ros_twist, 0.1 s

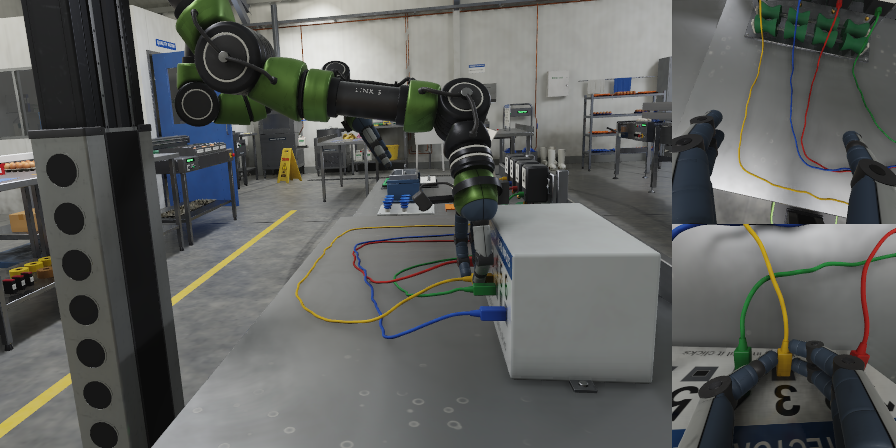R 624 -262 924, 2 9 -100, -16 98 9, 10, tips 0 -14 144, 12 13 146, -12 13 146. L 458 279 1047, 50 8 -87, 12 -99 -2, 126, tips 0 75 145, 12 -74 147, -12 -74 147. Base. Camera 555 -1018 1160, -17 96 -20, 99 16 -6

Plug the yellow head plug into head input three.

right_twist: {linear: {x: -0.055, y: -0.002, z: 0.090}, angular: {x: 0.00, y: -0.12, z: -0.01}}
right_gripper: {position: 0.043}
right_thumb: {thumb_x: 0.000, thumb_y: -0.111, thumb_z: 0.002}
right_index: {index_x: 0.000, index_y: 0.112, index_z: -0.003}
right_middle: {middle_x: 0.000, middle_y: 0.112, middle_z: -0.002}
left_twist: {linear: {x: 0.000, y: 0.000, z: 0.000}, angular: {x: 0.00, y: 0.00, z: 0.00}}
left_gripper: {position: 0.126}
left_thumb: {thumb_x: 0.000, thumb_y: 0.000, thumb_z: 0.000}
left_index: {index_x: 0.000, index_y: 0.000, index_z: 0.000}
left_middle: {middle_x: 0.000, middle_y: 0.000, middle_z: 0.000}
cmd_vel: {linear: {x: 0.000, y: 0.000}, angular: {z: 0.00}}
